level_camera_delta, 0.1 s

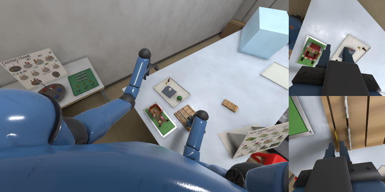R 376 832 226, -1 100 0, 86 1 52, 18. L 13 599 567, 5 99 11, 53 -12 84, 36. Base. Camera 893, 0 85 53, 100 0 0

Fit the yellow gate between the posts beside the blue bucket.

R503501499500497499500 L500500500 B500500500
